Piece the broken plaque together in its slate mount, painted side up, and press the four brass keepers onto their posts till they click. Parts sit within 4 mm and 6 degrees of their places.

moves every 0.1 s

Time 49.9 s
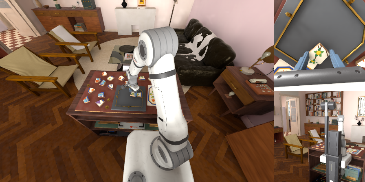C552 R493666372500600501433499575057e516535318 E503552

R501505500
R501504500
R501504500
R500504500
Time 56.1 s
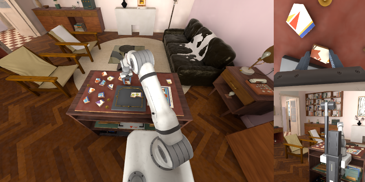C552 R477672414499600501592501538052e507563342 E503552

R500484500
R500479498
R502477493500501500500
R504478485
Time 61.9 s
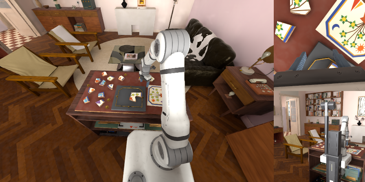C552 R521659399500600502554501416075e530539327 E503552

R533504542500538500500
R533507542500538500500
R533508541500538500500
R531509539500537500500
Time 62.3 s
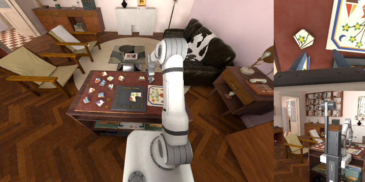C552 R535662416500600501502501400075e537549338 E503552

R528509536501535500500
R521508528501527500500
R514505518500518500500
R507502508500509500500
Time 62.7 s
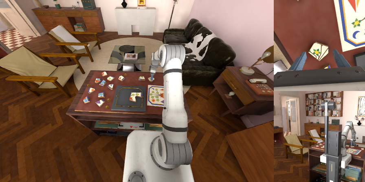C552 R543665427500600501467500405075e542559346 E503552

R503500503
hold
hold
R499503500
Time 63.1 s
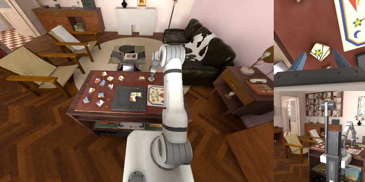C552 R544665427500600501467501406075e542559346 E503552

R499507500
R500511500
R500513500
R500513500
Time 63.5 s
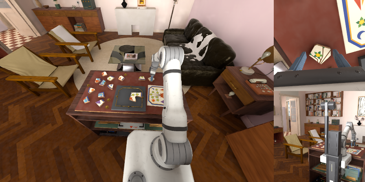C552 R543670427500600501467501406075e542561347 E503552

R500511500
R500508500
R500504500
hold
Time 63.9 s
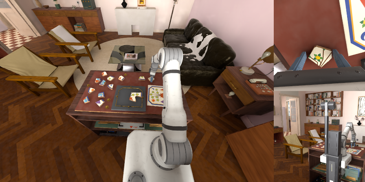C552 R543673427500600501467501406075e542563349 E503552

hold
R500500500501500499488
hold
R500500499500500500500
hold
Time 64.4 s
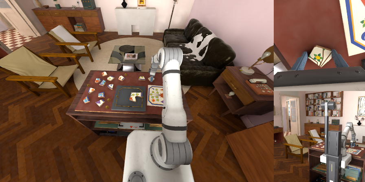C552 R543673427501600502467502406067e542563348 E503552

hold
hold
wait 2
R500496500
R500491500
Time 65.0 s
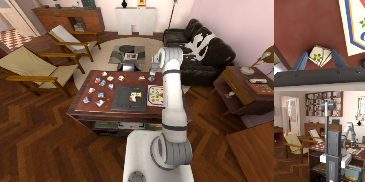C552 R543672427500600501467501406066e542563348 E503552

R500484500
R499479499
R495477496500494500500
R489477491500487500500
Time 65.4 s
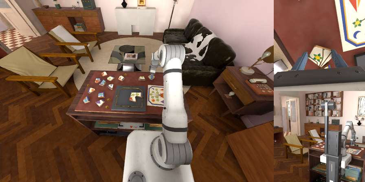C552 R542663426500600502472502404066e541559345 E503552

R480482484500477500500
R472487478500468500500
R466494474500463500500
R465498472500461500500
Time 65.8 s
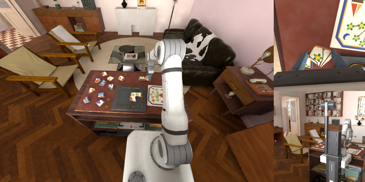C552 R530659417500600502518502402066e536550339 E503552

R465500471500460501500
R464499471500460501500
R464499471500461500500
R464499472500461500500
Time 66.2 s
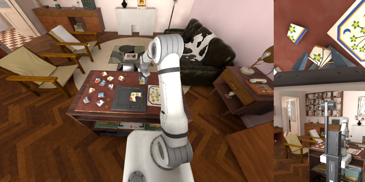C552 R515659405499600502569502428066e529544332 E503552

R464500472499460500500
R465500472499460500500
R465501471500460500500
R464501471500461500500
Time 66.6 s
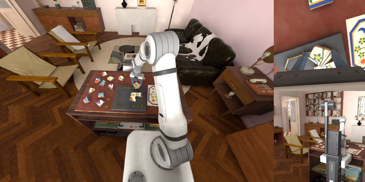C552 R500659393499600502597501478066e522540326 E503552

R464503471500461500500
R465505472500460500500
R467506473500461500500
R469505475500464500500
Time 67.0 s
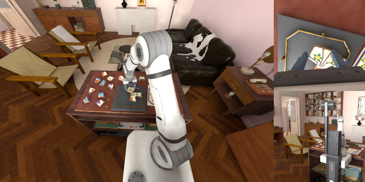C552 R485662381499600501594500534066e514538321 E503552

R476504481500472500500
R485503487500481500500
R493501494499491500500
hold
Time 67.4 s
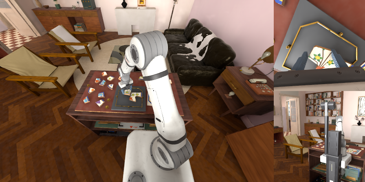C552 R479663377499600501584500555066e510537319 E503552

R500499501500500500500
hold
R500500500
R500502500
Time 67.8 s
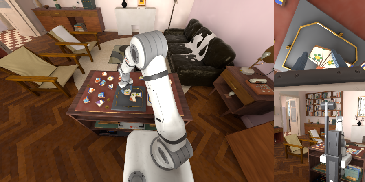C552 R479663377499600501584500555066e510537319 E503552

R500505500
R500506500500500501500
R500507499
R501506499
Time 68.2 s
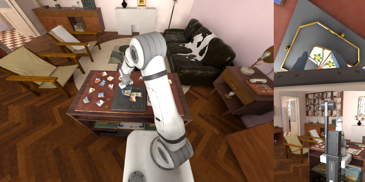C552 R479665377498600501584501555066e510538320 E503552

R501505500
R501504500
R501504500
R501504500
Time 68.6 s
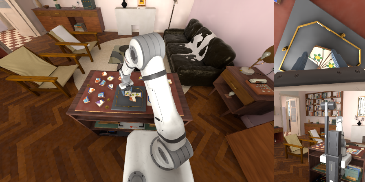C552 R480667377498600501584501555066e509539321 E503552

R501504500
R500504499
R500503499
hold
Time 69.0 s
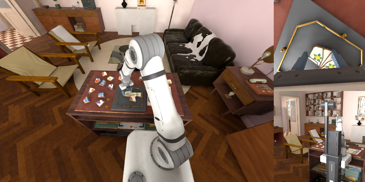C552 R480669377498600501584501555066e509540322 E503552

R500500500500500500510
R500500500500500500506
hold
hold
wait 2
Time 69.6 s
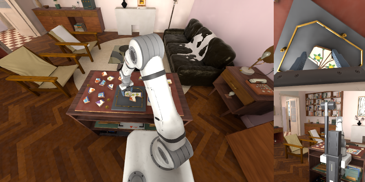C552 R480669377498600501584501555072e509540322 E503552

R500495500
R500490500
R500483500
R501479500
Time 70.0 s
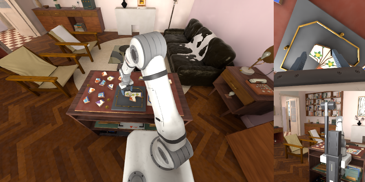C552 R480664377498600501584501555072e510538320 E503552

R508480503500501500500
R517486506500502500478
R530493512500503500500
R542498516500504500500
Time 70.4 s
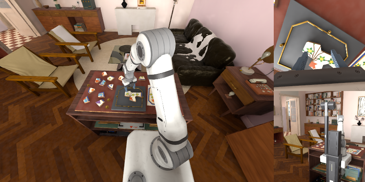C552 R489659380498600501585501552061e515535318 E503552

R550500519500505500500
R553500520500505499500
R554500520500505499500
R554500520500505499500
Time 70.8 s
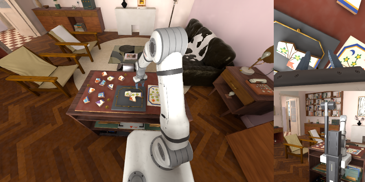C552 R511659388499600501589501545050e525536322 E503552

R554500520500505500500
R554500520500505500500
R554500521500505499500
R554499521500505499500
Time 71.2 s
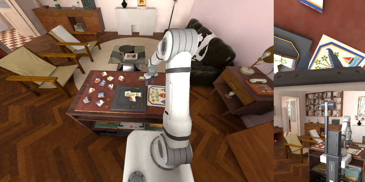C552 R534659397499600501592501539050e536538327 E503552

R554500520500505499500
R554500520501505500500
R554502520501505500500
R554504521500505499500
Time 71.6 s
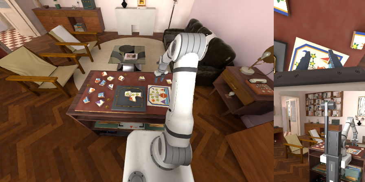C552 R557660405499600501595501532050e547542332 E503552

R554506521500504499500
R553508521500504499500
R551509519500505499500
R547509517500505499500
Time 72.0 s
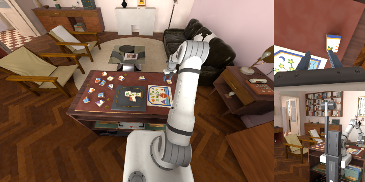C552 R579663414500600500597500526050e559551338 E503552

R536507514501504500500
R523505509
R511502504
hold
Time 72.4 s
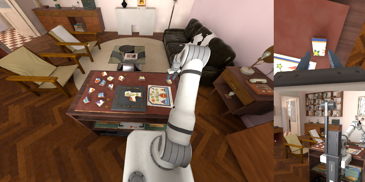C552 R588665417500600501597500523050e565557341 E503552

R500499500500501499500
hold
R500500500500500500500
hold
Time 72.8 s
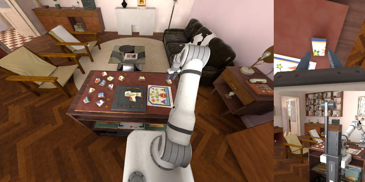C552 R588665417500600501597500523050e564557341 E503552

hold
R499503500
R499507500
R500511500
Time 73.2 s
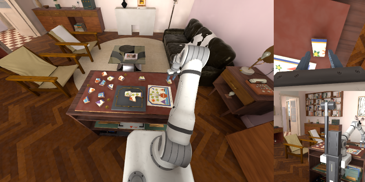C552 R588667417500600501597500523050e565558341 E503552

R500513500
R500513500
R500512499
R500508499
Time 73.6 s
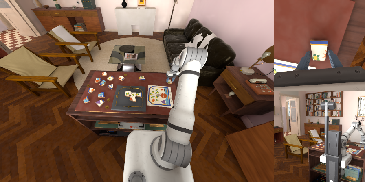C552 R588672417500600501597500523050e565560343 E503552

R500504500
hold
hold
R500500500500500500488
hold
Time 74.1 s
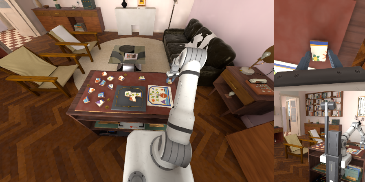C552 R588673417500600501597500523049e565561344 E503552

hold
hold
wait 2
R501496500
R501491500
